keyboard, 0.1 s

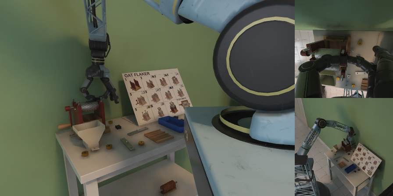R -261 205 931, -13 99 -1, 84 11 54, 16, tips 0 -21 157, 30 94 176, 0 18 160, -30 95 176. Base. Camera 1155, -1 22 98, 100 4 0

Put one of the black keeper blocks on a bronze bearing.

-
